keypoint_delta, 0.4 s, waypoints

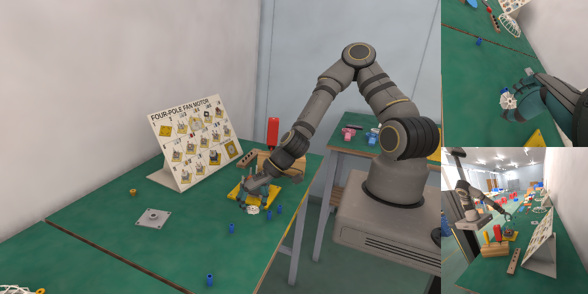R 99 495 706, 0 100 -1, -99 -1 -10, 34, tips 13 16 105, 20 63 106, 5 63 105. Base. Camera 577, 0 40 92, 100 -1 0

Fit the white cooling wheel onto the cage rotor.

R524433644482501484516501523t500504500i500497500m500499500 B500500500
